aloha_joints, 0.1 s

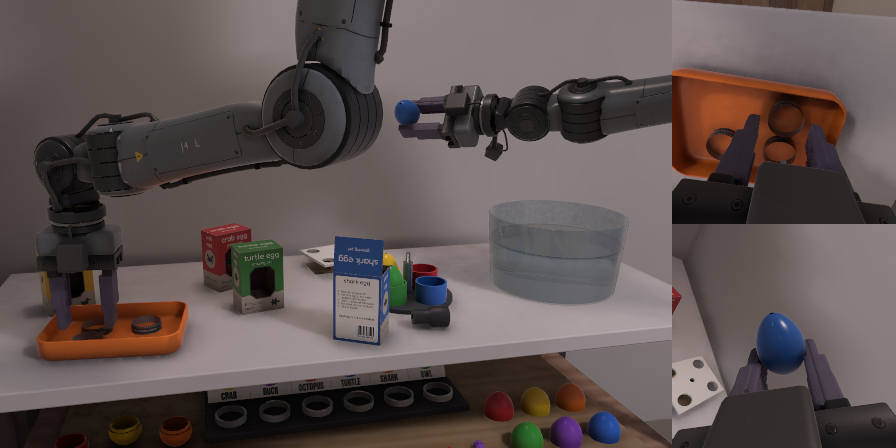R joints 13 26 -52 97 2 0 -25, 515 41 279, 67 74 -8, 50 -36 78, 39. L joints 2 2 50 80 7 -83 117, 295 563 44, 0 1 -100, 12 99 1, 49. Torso joints 698. Base. Camera -522 402 371, 95 -21 -25, -21 -98 0
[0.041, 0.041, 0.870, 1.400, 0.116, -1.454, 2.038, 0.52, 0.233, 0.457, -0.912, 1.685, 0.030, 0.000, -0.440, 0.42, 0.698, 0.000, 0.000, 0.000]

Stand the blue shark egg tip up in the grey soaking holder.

[-0.032, 0.027, 0.750, 1.563, 0.088, -1.523, 1.988, 0.55, 0.233, 0.457, -0.912, 1.686, 0.030, 0.000, -0.440, 0.31, 0.698, 0.000, 0.000, 0.000]
